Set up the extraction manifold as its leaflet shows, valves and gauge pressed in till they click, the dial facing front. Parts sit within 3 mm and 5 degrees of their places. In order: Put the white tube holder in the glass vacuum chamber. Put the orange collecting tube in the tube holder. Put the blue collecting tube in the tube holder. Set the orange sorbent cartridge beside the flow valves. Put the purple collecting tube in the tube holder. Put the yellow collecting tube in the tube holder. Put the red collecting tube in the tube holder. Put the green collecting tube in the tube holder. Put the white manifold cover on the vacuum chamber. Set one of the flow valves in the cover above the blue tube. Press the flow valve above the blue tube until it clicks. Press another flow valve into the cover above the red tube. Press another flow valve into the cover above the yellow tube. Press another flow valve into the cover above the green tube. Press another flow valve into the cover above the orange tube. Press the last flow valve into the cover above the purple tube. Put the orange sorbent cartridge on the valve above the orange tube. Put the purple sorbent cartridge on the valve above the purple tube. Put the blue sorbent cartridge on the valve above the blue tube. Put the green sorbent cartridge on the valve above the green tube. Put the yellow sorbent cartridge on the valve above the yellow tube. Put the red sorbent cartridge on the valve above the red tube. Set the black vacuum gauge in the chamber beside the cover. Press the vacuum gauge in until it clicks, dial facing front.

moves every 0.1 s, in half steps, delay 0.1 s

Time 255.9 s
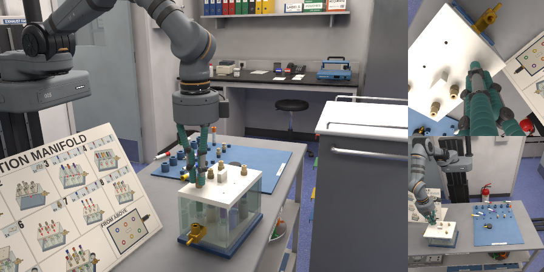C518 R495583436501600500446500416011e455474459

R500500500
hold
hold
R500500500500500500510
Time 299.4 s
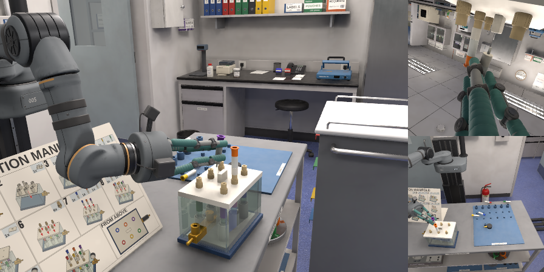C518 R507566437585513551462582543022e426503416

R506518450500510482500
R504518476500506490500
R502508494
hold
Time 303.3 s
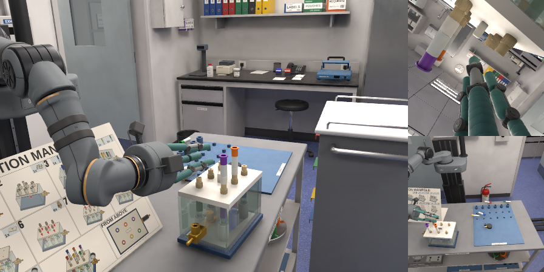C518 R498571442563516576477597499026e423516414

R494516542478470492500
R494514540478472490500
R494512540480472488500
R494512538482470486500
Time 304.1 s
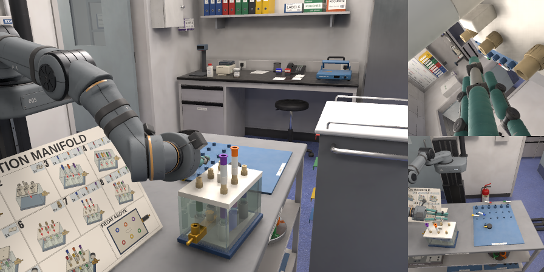C518 R496578459530534589503593464026e435520423

R494512534482470486500
R494512534482470486500
R494512534484470486500
R494512534484470486500
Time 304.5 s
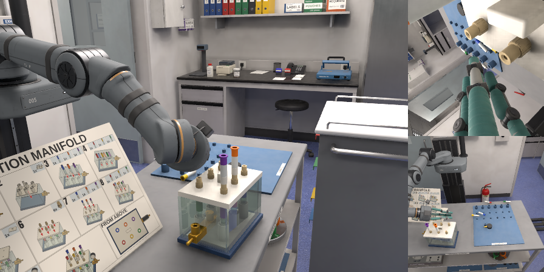C518 R494581468512545589525585454026e441520429

R496512532482470486500
R496512532484468486500
R496512532488468484500
R496512530490468484500
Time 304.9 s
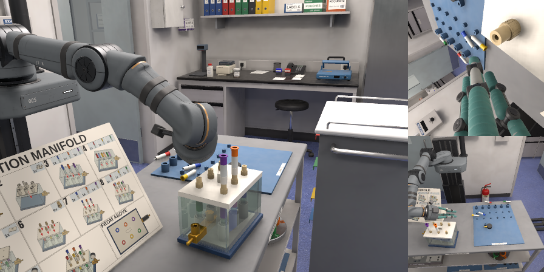C518 R493583474498554584543576452026e447518436

R494512530490468484500
R496512530490468484500
R496510530490468482500
R496510530490468482500
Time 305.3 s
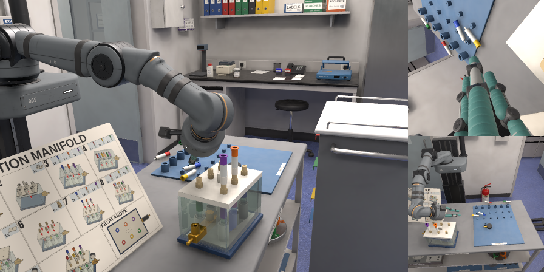C518 R492586480486561578563566459026e453518443

R496512528490468484500
R496512530490468484500e516502538
R496512530490468484500
R496512530490468484500
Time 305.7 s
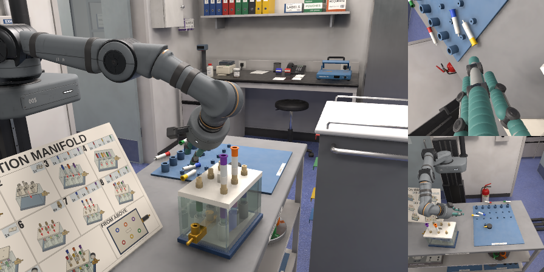C518 R491589488475570567581553475026e456516451

R496510530490468482500
R496512530492468484500
R498512528492468484500
R498512528494468484500
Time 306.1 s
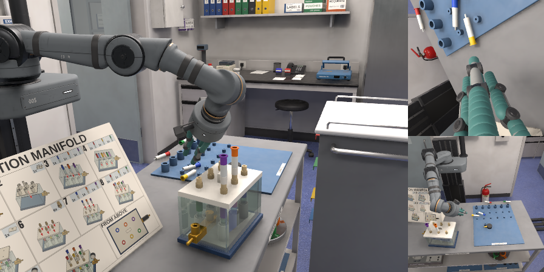C518 R490591494470578555591541493026e458514460

R496510530496466484500
R496510528496466484500
R498510530494466484500
R498512530494466484500
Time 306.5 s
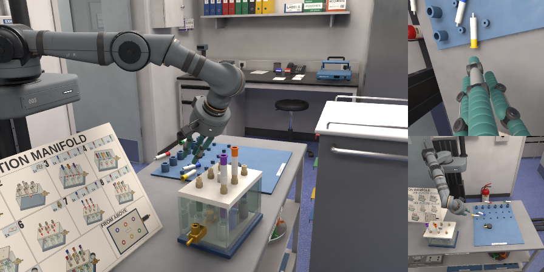C518 R490594500467583545594530513026e459513468

R498512530496466484500
R498510530496468484500e494502536
R498510526496470486500
R498506516498482492500
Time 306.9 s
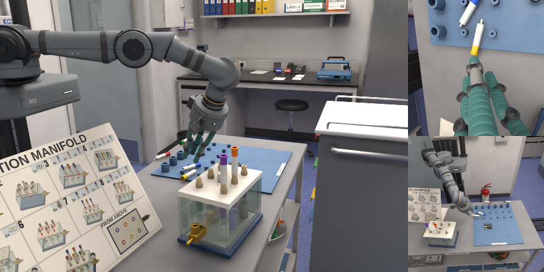C518 R489596506467588534591520536026e458512477

R500502506500494498500
hold
R500500498500500500500
R500500500
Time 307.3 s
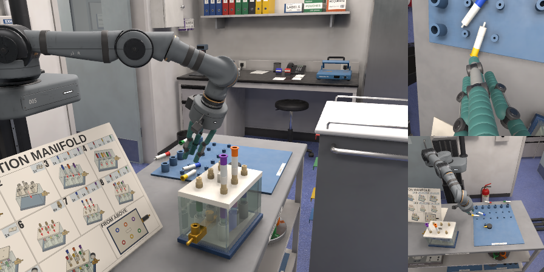C518 R489597509468590530588517544026e458512480

R500500502500498498500
R500506514498486494500
R498510526496474488500
R498512534494466484500
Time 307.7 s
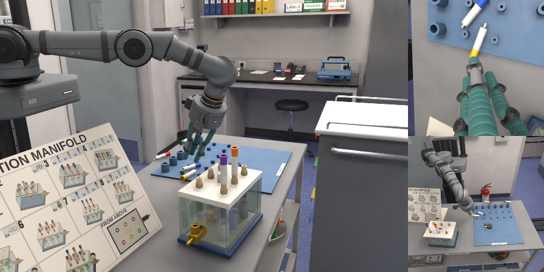C518 R489598510469591527585515550026e457512481

R498510532496466484500
R498510534498466484500
R500512532496466486500
R498512534496466486500
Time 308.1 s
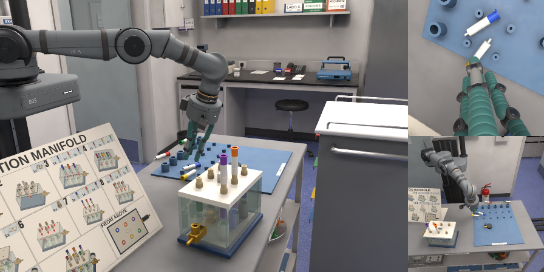C518 R489600517474595518573507568026e454511489

R498512536498464486500
R498512536498464486500
R500512536498466486500
R500514538498466486500
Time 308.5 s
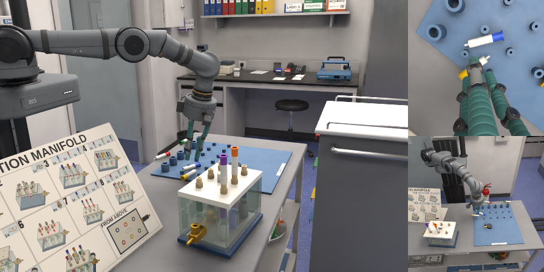C518 R488603526481598509550502587026e452511497

R500514540498466486500
R498514542498466486500
R498514544498466486500
R498514546498464486500
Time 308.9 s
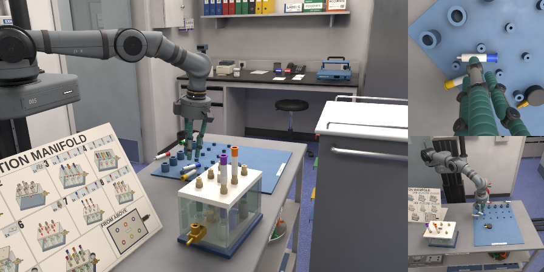C518 R488606534490599503526500597026e448512504

R498516546498466488500
R498514542498472488500
R498512536500476490500
R500506520500486494500
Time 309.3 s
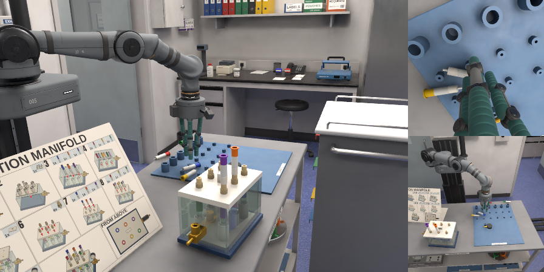C518 R488609543498600500504500600026e445513512

hold
hold
R500500500
R502500498
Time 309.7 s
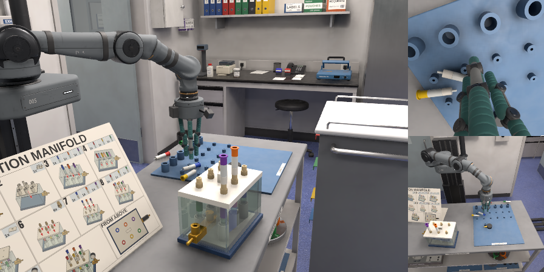C518 R488610546500600500498500600026e444514513

R514504488
R528506478
R534508474500502500500
R528508478
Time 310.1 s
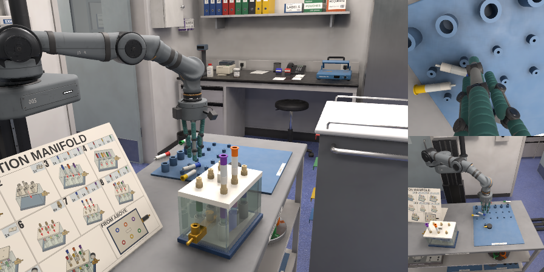C518 R492611543500600500498500600026e446514512

R514510488
R504512496
R500514500
R500516502
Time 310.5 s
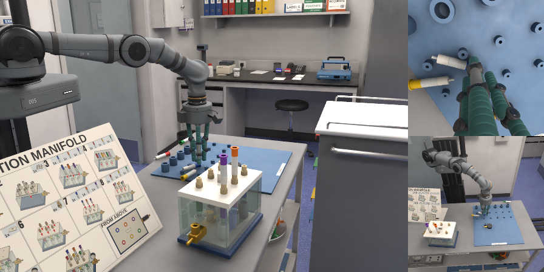C518 R494613540500600500499500600026e449516511

R500520500
R500520500
R502512500
R502504500
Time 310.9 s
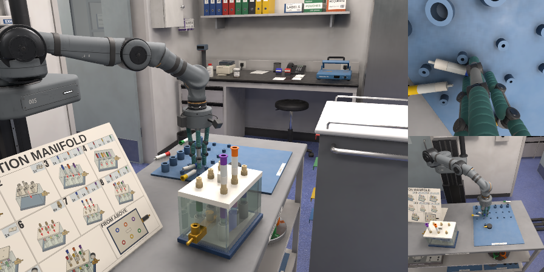C518 R494617540500600500499500600026e449519512

hold
R498500500500500500474
Re494524496
hold
hold
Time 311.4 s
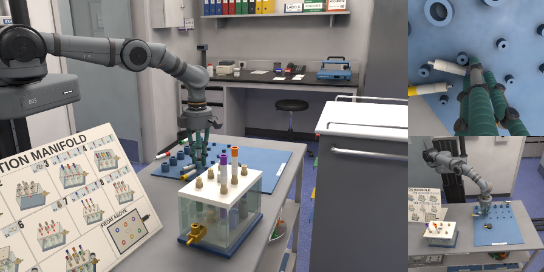C518 R494617540500600500499500600024e449519511

hold
hold
hold
hold
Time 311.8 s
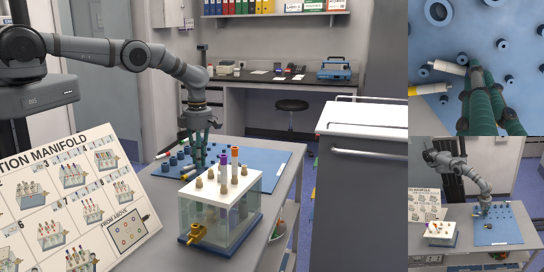C518 R494617540500600500499500600017e449520511

R502466498e490492492
R502430494500502498500
R506414482498508486500
R510416468496516476500
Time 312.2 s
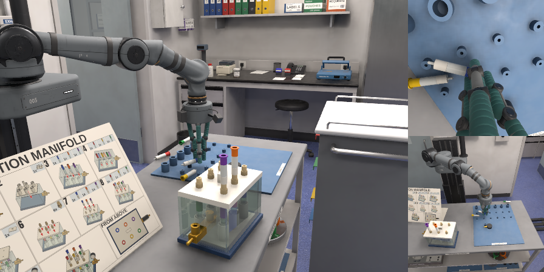C518 R495610540501600500499500600017e447516510

R514428456496520472500e436464471
R518444448496520470500e436480469
R520460444496520470500e438490474
R522468442496520470500e442496478
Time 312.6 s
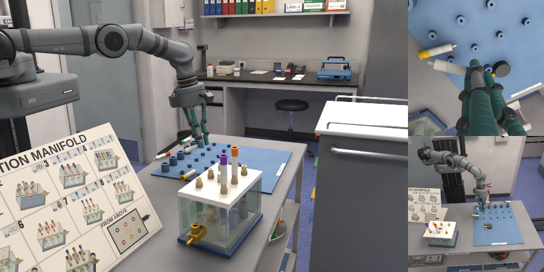C518 R498594531522597496513501599017e434508503

R520472442496520470500e442508484
R518476444494518470500
R518480450496518472500
R518484454496516476500
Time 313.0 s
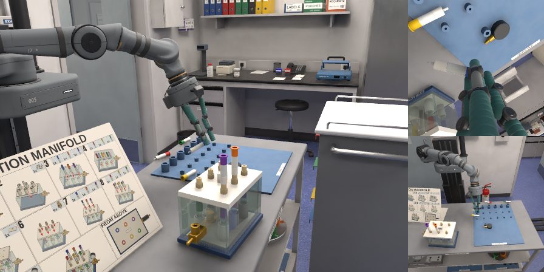C518 R502588519540591490526499597017e421509499

R516484454496516476500
R516480450496518472500e496420500
R514478450496518470500e500432500
R516478448496520470500e502464500
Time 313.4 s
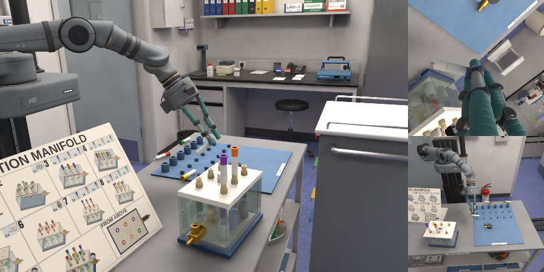C518 R506584509556581481538496593017e415502498

R516478446496522470500e500486500
R516478444496522470500e502498500
R516478446494520468500e502510502
R516476446494520468500e504518502
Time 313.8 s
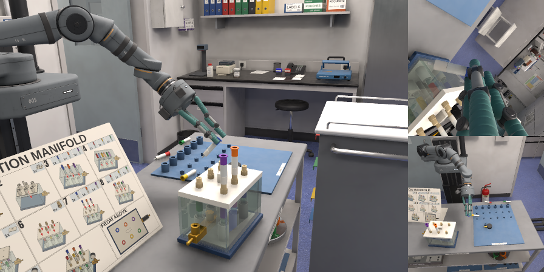C518 R509580497569566470549488586017e415497497

R516476446496520468500e506526500
R518476444496520468500e510526496
R516476442496520468500e520524496
R516476440496522468500e528524496
